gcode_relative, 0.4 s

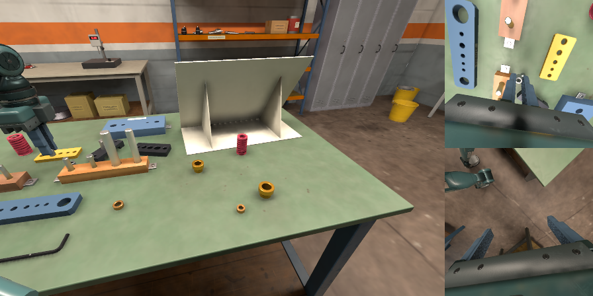R 389 -364 198, -1 0 -100, 100 -9 -1, 110. L 399 560 78, -1 -1 -100, 90 45 -1, 13. Base. Head 14 33. Camera 115 22 346, 81 21 -55, 25 -97 0

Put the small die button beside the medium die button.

T2 G91 G1 X6.8 Y13.2 Z-42.5 A0.1 B0.1 C0.4 S6.9
